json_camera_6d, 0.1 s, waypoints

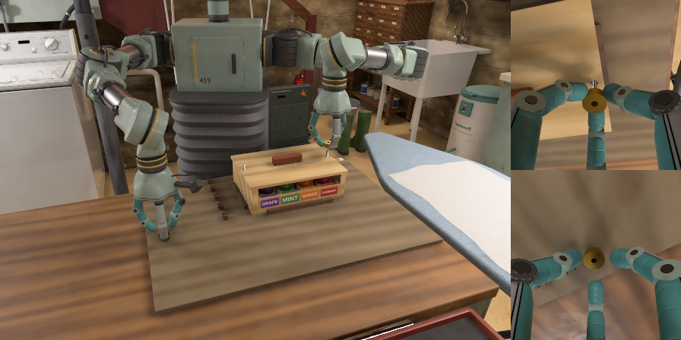R -204 125 823, 1 88 48, -67 36 -65, 34, tips 0 -25 147, 22 12 147, -22 13 146. L 198 -73 1007, 1 88 47, 78 -30 54, 19, tips 0 17 145, 16 -8 145, -15 -8 145. Base. Camera 549, -1 -88 -47
{"right": {"position": [-0.204, 0.125, 0.823], "rotation": [0.743, 0.313, -0.592, -0.669, 0.360, -0.650], "gripper": 0.034, "thumb": [0.000, -0.025, 0.147], "index": [0.022, 0.012, 0.147], "middle": [-0.022, 0.013, 0.146]}, "left": {"position": [0.198, -0.073, 1.007], "rotation": [-0.620, -0.366, 0.694, 0.785, -0.300, 0.543], "gripper": 0.019, "thumb": [0.000, 0.017, 0.145], "index": [0.016, -0.008, 0.145], "middle": [-0.015, -0.008, 0.145]}, "base": [0.000, 0.000, 0.000]}

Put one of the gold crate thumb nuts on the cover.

{"right": {"position": [-0.204, 0.125, 0.823], "rotation": [0.742, 0.312, -0.593, -0.670, 0.358, -0.650], "gripper": 0.034, "thumb": [0.000, -0.025, 0.147], "index": [0.022, 0.013, 0.147], "middle": [-0.022, 0.013, 0.147]}, "left": {"position": [0.197, -0.073, 1.007], "rotation": [-0.608, -0.368, 0.704, 0.794, -0.294, 0.532], "gripper": 0.004, "thumb": [0.000, 0.010, 0.142], "index": [0.004, -0.002, 0.139], "middle": [-0.003, -0.004, 0.139]}, "base": [0.000, 0.000, -0.001]}
